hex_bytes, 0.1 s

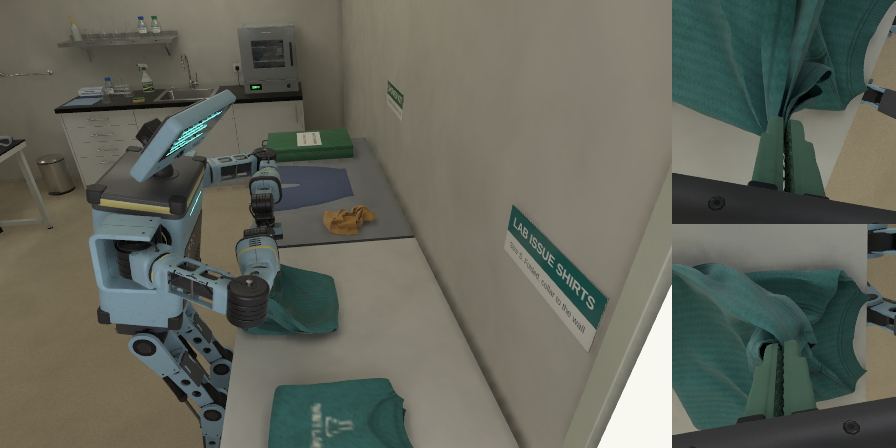R -254 877 1098, 2 100 7, -99 3 -13, 3. L -268 875 1296, 3 100 -9, -99 2 -13, 4. Base. Camera 1042, -2 50 87, 100 3 0

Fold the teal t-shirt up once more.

80587388583C80C806F4C7ED8768858468087FAF3C800800800
